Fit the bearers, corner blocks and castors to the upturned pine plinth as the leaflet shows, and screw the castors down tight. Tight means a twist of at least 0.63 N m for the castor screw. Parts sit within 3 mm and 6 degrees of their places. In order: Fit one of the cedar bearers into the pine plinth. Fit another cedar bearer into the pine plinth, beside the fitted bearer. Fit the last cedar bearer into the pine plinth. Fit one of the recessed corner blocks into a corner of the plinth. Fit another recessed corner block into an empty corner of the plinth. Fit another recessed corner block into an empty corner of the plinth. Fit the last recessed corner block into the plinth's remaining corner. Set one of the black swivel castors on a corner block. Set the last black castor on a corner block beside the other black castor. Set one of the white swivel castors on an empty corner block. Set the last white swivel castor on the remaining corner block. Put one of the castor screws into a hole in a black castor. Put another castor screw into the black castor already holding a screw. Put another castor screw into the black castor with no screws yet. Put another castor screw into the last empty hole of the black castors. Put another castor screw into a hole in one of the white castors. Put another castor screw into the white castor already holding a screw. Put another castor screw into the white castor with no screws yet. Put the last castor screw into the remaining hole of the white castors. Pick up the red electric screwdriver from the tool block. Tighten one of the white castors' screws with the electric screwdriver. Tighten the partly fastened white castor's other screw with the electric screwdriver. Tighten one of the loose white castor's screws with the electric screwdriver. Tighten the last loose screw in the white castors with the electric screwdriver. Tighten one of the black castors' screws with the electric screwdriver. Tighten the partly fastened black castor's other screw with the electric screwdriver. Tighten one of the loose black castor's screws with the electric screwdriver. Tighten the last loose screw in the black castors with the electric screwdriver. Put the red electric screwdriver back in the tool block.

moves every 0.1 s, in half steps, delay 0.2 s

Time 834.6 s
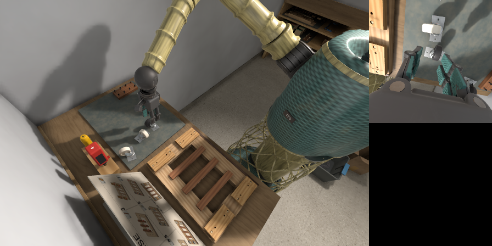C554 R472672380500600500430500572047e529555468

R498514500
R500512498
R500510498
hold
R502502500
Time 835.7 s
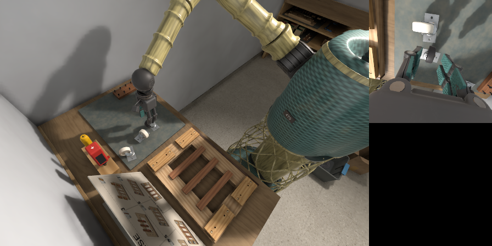C554 R470677381500600500430500572047e528558467

R500546498
R500550498
R500544500e487524493
R502532500
R502522500
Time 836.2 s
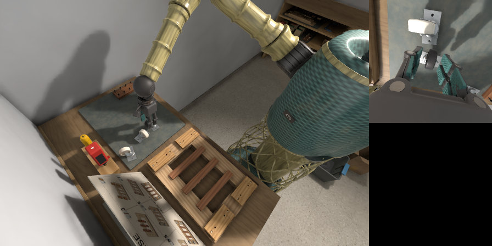C554 R470688381500600500430500572047e524563465

hold
hold
R500498500500500500460
R500500500500500500460
R500500500500500500460
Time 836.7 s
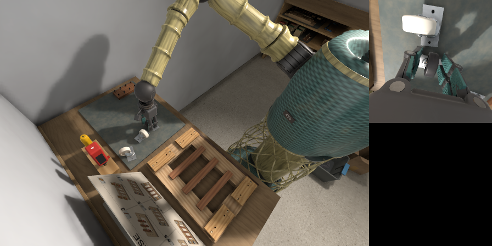C554 R471692381500600500430500572046e524564464

hold
hold
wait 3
R502486498
R502472498
R507450493500502500500
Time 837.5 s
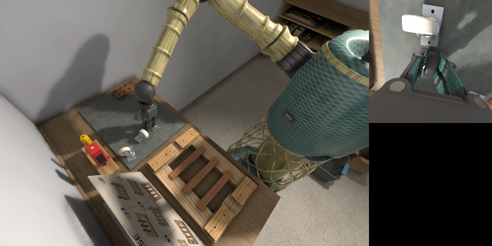C554 R470691381500600500430500572026e524564464

R519436488500506500500e517468510
R533440476500514500500
R550460464500520500500
R565478450500526498500
R578490441500532498500e509460455
